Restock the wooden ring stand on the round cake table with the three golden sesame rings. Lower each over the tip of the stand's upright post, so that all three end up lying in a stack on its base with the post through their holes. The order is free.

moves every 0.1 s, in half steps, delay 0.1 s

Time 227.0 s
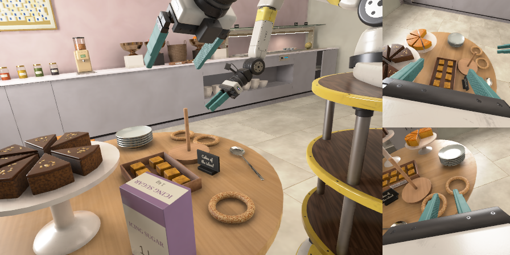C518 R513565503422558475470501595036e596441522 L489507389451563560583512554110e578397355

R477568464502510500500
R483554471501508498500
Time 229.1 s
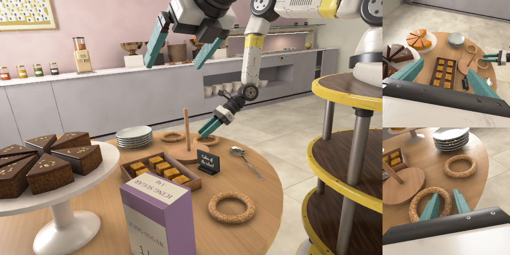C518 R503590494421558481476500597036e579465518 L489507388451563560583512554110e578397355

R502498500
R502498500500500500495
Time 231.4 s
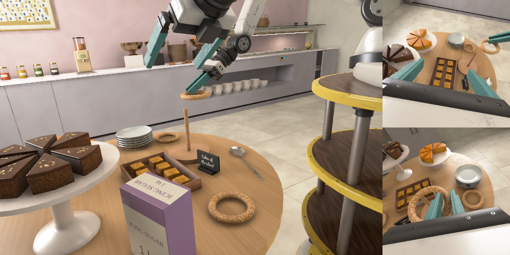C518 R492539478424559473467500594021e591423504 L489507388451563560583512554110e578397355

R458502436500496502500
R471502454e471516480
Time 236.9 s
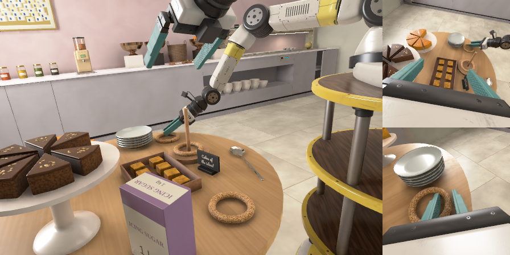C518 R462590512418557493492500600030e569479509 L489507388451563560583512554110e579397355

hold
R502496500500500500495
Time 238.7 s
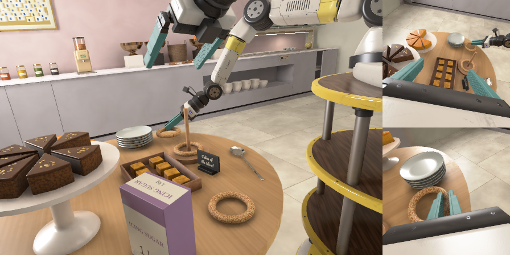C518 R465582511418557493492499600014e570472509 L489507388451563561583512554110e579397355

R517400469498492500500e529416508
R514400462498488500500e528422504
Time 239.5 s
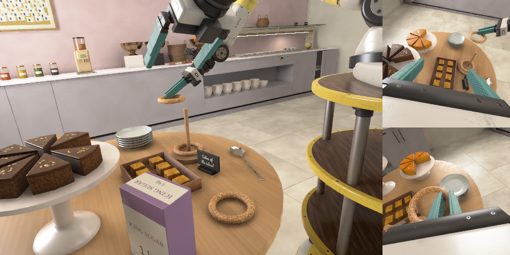C518 R472542492420557481476500597014e582436507 L489507388451563561583512554110e578397355

R543482404500486500500
R544496407500488500500
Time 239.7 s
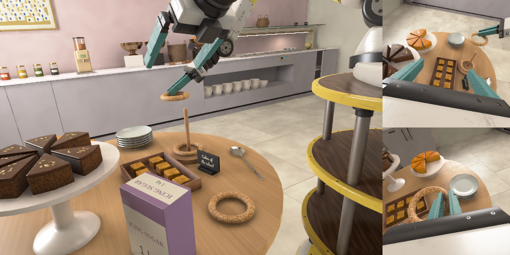C518 R476539481421557476471500596014e583430503 L489507388451563561583512554110e578397355

R539502423500490500500
R529502442498492500500
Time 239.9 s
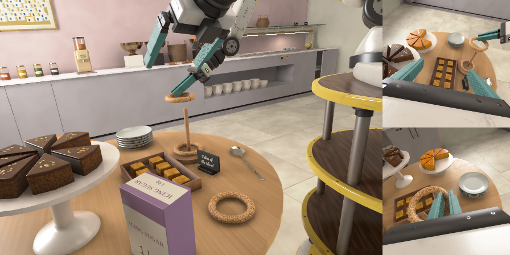C518 R481539471422557473467499594014e582427498 L489507388451563561583512554110e578397355

R517502469
R506500490
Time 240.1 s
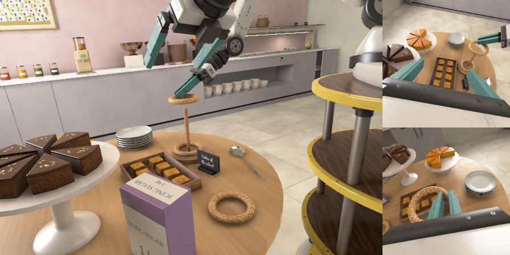C518 R484539466423556471465500594014e581425496 L489507388451563561583512554110e578397355

hold
R502498500
R502502500
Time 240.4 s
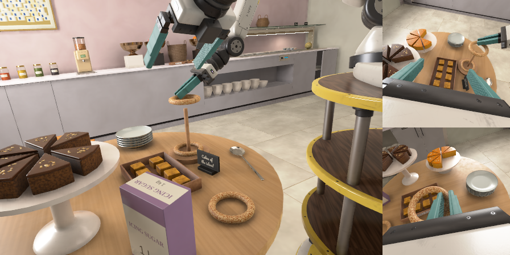C518 R484539466423556471465500594014e581425495 L489507388451563561583512554110e578397355

R502528500
R502558500
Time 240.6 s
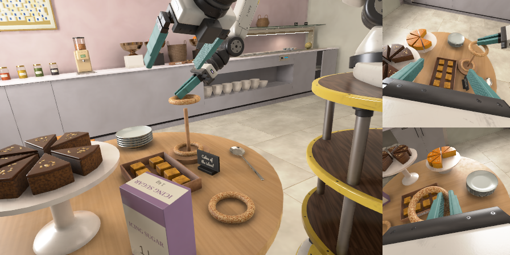C518 R484540466423556471465500594014e579427495 L489507388451563561583512554110e578397355

R502580500500500500500e460566512
R502592501e458578512
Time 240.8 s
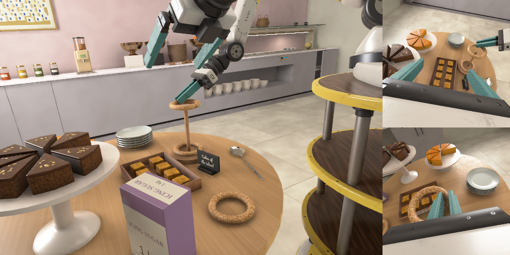C518 R484546465423556471464500593014e577430495 L489507388451563560583512554110e578397355

R502598501e457586508
R502598500e460588505
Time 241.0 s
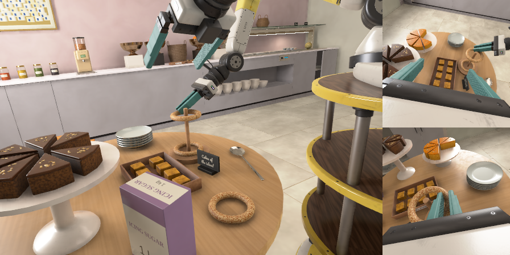C518 R484556466423557471464500593014e573438497 L489507388451563560583512554110e578397355

R504590499e468582505
R504578501
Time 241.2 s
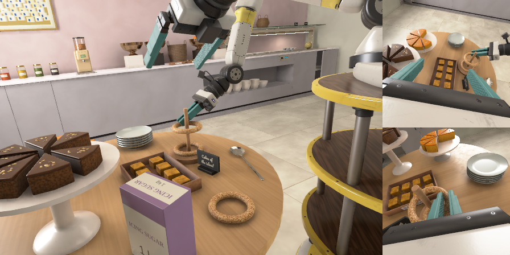C518 R484567466423557470464500593014e569448498 L489507388451563560583512554110e578397355

R502552501
R502528500
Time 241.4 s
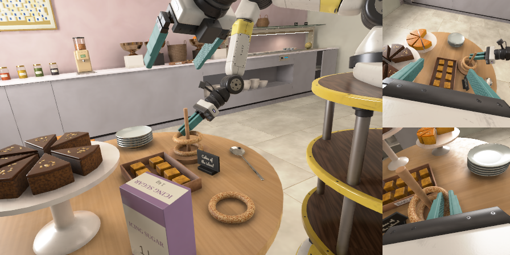C518 R484576466423557471464500593014e566456498 L489507388451563561583512554110e578397355

R502514500
R502510500500500500515
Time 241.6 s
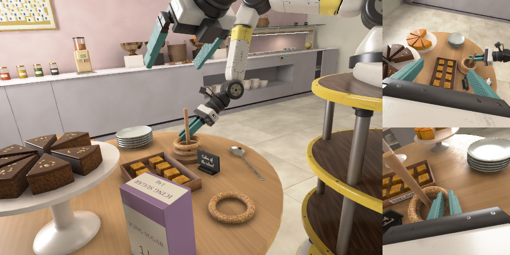C518 R484580466423557471464500593014e565459498 L489507388451563561583512554110e579397355

R502504500
hold
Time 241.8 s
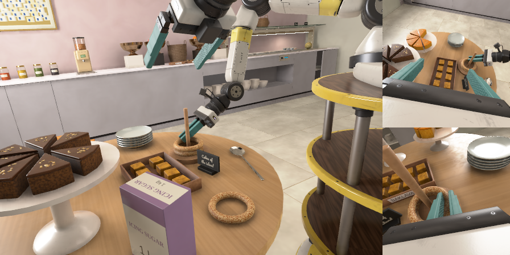C518 R484581466423557471464500593014e565460498 L489507388451563561583512554110e579397355

hold
R502498500500500500500
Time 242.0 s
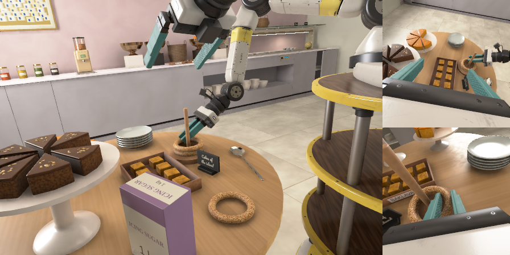C518 R484582466423557471464500593029e565460498 L489507388451563561583512554110e578397355

hold
hold
R507472503 L512526491502494500460
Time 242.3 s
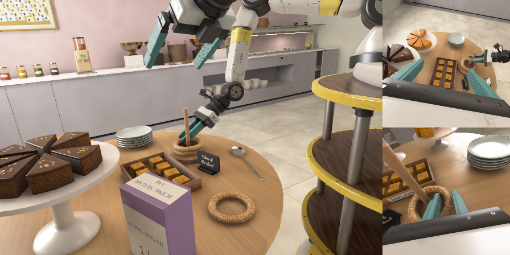C518 R484582465423557471464500593029e565460498 L489507388451563561583512554110e578397355

R512446507500500500507 L522554480502486500460
R518436523 L529574475504480499460
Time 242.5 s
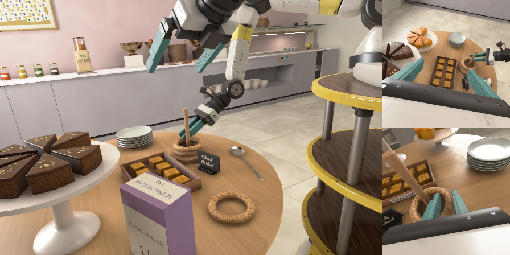C518 R485576466423557471465500594029e566455498 L491513386449563559580511558102e576398354

R524438542 L532586470504478499460
R529442563 L534592469504478499460
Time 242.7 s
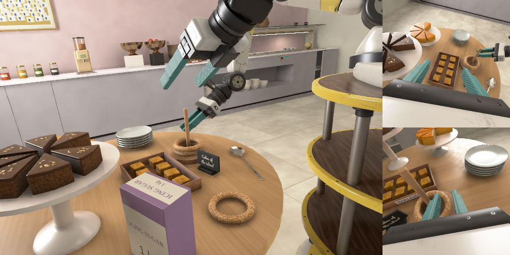C518 R487571469423557471465500594029e568451499 L493520384445562556577510563071e574400353

R533448579 L534592469504478499472
R536450584e564466553 L533590467504478499500
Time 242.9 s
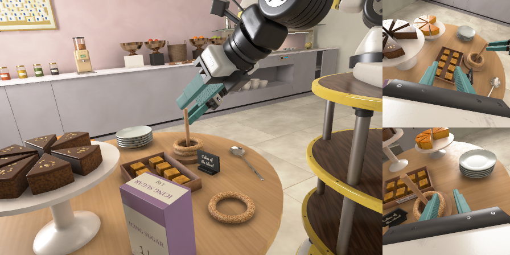C518 R490565477423557471465500594036e573445503 L497530381441561553571509570036e568404351

R536450584 L535590467504476499500
R536450584 L535590467503476497500
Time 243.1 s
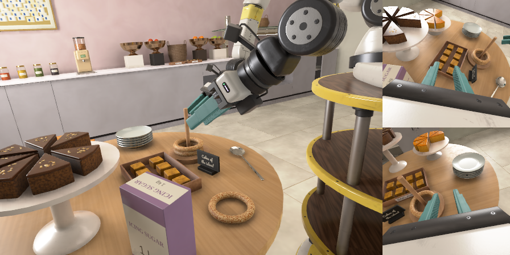C518 R495558488423557471465500594036e584439511 L501543376436561547563507577036e558415348

R533452580 L533592467503478497500
R529460569 L534592469506478499500
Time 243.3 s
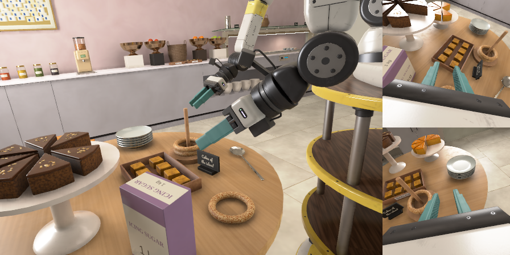C518 R498554495423557471465500594036e587437513 L504551374434561543558505581036e554419347

R522470550 L536592469506476499500
R512484526 L535590467504476499500
